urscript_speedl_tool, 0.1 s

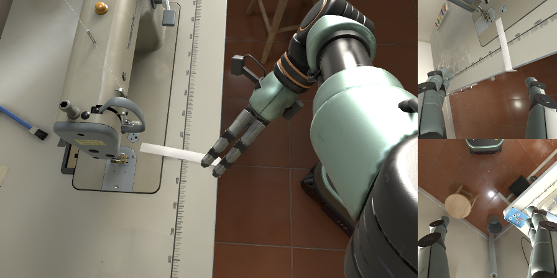R 210 290 710, 0 100 0, -75 0 -66, 126, tips 0 -75 146, 12 74 147, -12 74 147. L 16 522 179, -55 74 -38, 36 63 69, 126, tips 0 75 145, 12 -74 147, -12 -74 147. Camera 1401, -4 94 33, 100 4 0

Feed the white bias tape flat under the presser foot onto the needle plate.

speedl(in_tool([0.000, -0.001, 0.000, 0.00, 0.00, 0.00]), a=5) # right
rq_move(0) # right
set_thumb([0.000, 0.000, 0.000]) # right
set_index([0.000, 0.000, 0.000]) # right
set_middle([0.000, 0.000, 0.000]) # right
speedl(in_tool([0.018, 0.014, 0.025, 0.20, 0.38, 0.00]), a=5) # left
rq_move(0) # left
set_thumb([0.000, 0.000, 0.000]) # left
set_index([0.000, 0.000, 0.000]) # left
set_middle([0.000, 0.000, 0.000]) # left
